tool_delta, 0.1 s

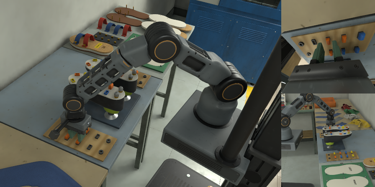R -159 772 631, 1 100 0, -92 1 39, 26. Base. Camera 830, 7 65 76, 99 -10 0

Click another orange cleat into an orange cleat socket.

R499500506500500500500 B500500500
